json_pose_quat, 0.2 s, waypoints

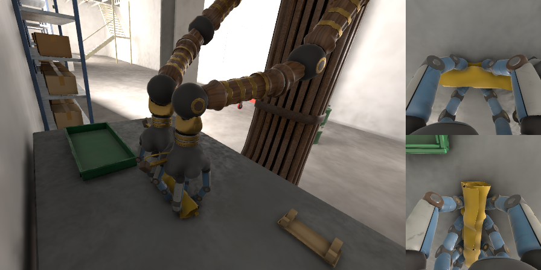R 699 11 818, 0 0 -100, -73 69 0, 42, tips 0 -31 179, 31 7 178, 4 31 178, -31 -2 177. L 698 143 819, 0 0 -100, 72 -69 0, 46, tips 0 36 179, 34 4 179, -3 -29 179, -33 -2 179. Base. Camera 939 467 1199, -61 -68 -40, -77 63 11
{"right": {"position": [0.699, 0.011, 0.818], "rotation": [0.002, -0.395, 0.919, -0.002], "gripper": 0.042, "thumb": [0.000, -0.031, 0.179], "index": [0.031, 0.007, 0.178], "middle": [0.004, 0.031, 0.178], "ring": [-0.031, -0.002, 0.177]}, "left": {"position": [0.698, 0.143, 0.819], "rotation": [0.002, -0.920, -0.391, 0.001], "gripper": 0.046, "thumb": [0.000, 0.036, 0.179], "index": [0.034, 0.004, 0.179], "middle": [-0.003, -0.029, 0.179], "ring": [-0.033, -0.002, 0.179]}, "base": [0.000, 0.000, 0.000]}

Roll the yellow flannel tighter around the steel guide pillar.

{"right": {"position": [0.699, 0.010, 0.823], "rotation": [0.000, -0.393, 0.919, -0.001], "gripper": 0.023, "thumb": [0.000, -0.014, 0.171], "index": [0.008, 0.000, 0.167], "middle": [0.000, 0.009, 0.168], "ring": [-0.013, 0.000, 0.168]}, "left": {"position": [0.698, 0.143, 0.823], "rotation": [0.002, -0.921, -0.390, 0.000], "gripper": 0.025, "thumb": [0.000, 0.021, 0.172], "index": [0.009, 0.000, 0.167], "middle": [0.000, -0.006, 0.167], "ring": [-0.006, 0.000, 0.166]}}
